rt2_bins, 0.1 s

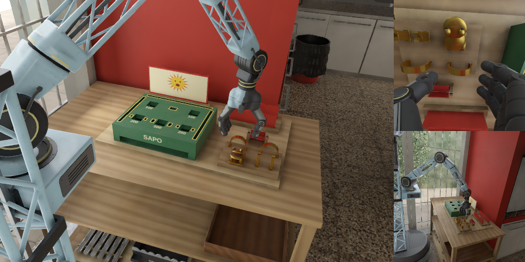R 616 -450 116, 0 0 -100, 9 100 0, 84, tips 0 -56 176, 30 51 178, 0 51 178, -30 51 178. Camera -403 -508 777, 81 18 -56, 24 -97 4

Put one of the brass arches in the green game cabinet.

0 128 128 122 128 128 128 116 128 128 128 128 128 128 128 128 128 128 128 128
